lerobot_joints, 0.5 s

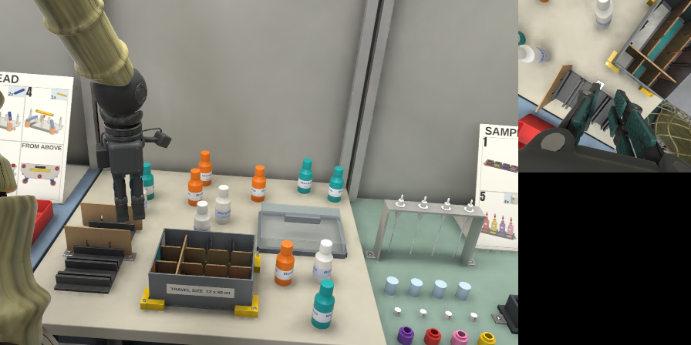R joints 148 -3 -23 119 25 -34 54, 613 -391 132, 0 -1 -100, -100 5 0, 26. Torso joints 593. Camera -192 -316 639, 81 -34 -47, -35 -93 7
{"j1.pos": 147.9, "j2.pos": -2.9, "j3.pos": -22.8, "j4.pos": 119.5, "j5.pos": 25.3, "j6.pos": -33.6, "j7.pos": 53.5, "grip.pos": 23, "t1.pos": 592.5}

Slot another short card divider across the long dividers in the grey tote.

{"j1.pos": 144.9, "j2.pos": -8.5, "j3.pos": -23.2, "j4.pos": 117.9, "j5.pos": 34.2, "j6.pos": -36.0, "j7.pos": 68.1, "grip.pos": 23, "t1.pos": 592.7}
